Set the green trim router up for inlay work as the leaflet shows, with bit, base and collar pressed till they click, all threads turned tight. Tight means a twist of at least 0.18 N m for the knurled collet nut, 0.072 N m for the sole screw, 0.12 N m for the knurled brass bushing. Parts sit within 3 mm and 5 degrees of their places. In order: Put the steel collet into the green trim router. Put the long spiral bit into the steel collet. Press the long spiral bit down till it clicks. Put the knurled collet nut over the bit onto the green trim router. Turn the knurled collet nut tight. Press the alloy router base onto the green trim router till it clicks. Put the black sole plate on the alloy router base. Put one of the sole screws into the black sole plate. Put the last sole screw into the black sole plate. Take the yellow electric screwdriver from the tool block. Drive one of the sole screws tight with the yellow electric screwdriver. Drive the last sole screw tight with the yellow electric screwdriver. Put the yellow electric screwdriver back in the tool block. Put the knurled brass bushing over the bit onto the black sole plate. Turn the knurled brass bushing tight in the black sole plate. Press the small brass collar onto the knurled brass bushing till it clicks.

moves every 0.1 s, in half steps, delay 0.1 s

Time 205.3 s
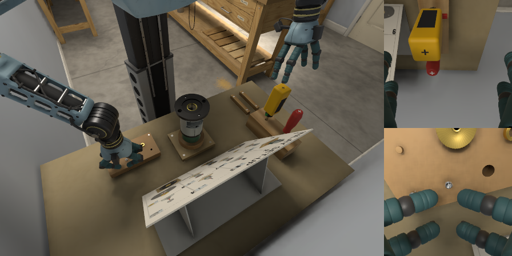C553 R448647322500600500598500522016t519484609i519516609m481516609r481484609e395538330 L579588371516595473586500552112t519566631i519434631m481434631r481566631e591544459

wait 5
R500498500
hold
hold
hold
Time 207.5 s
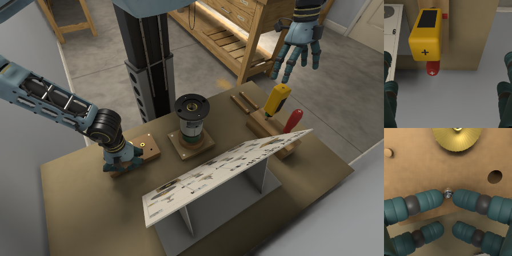C553 R448652321500600500598500522006t519489609i519511609m481511609r481489609e396541329 L579588371516595473586500552112t519566631i519434631m481434631r481566631e591544459

Rt500505500i500495500m500495500r500505500
Rt500499500i500500499m500495500r500505500
Rt500500499i500498498m500499499r500501498
Rt500502498i500496497m500498497r500503497
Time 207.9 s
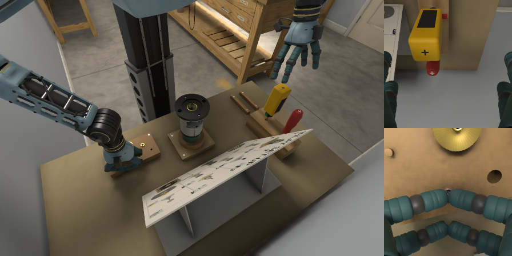C553 R448651321500600500598500522000t519492609i519508609m481507609r481493610e396541329 L579588371516595473586500552112t519566631i519434631m481434631r481566631e591544459

Rt500504498i500494497m500496496r500505496
hold
hold
R499482503r500503498
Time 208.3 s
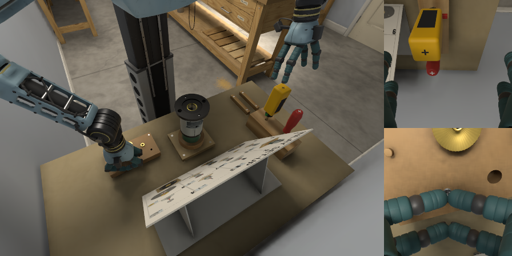C553 R448651321500600500598500522000t519492609i519508609m481506608r481494608e396541329 L579588371516595473586500552112t519566631i519434631m481434631r481566631e591544459

R499458503498498501500
R503424503500488500500
R508396506500478500500
R519378512500468500500
